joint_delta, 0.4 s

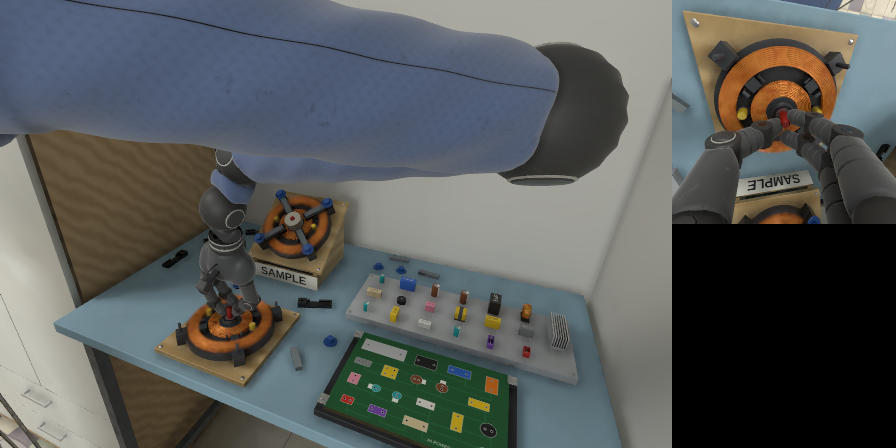R joints 82 47 -111 133 -60 -29 68, 520 -165 75, 16 23 -96, -18 96 20, 0, tips 0 -13 177, 15 13 178, -15 6 176. Torso joints 853. Base. Camera 87 -697 583, 76 48 -44, 54 -84 1

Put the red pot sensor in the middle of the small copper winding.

R501498500499498504502505t500497500i500503500m500503500 B500500500
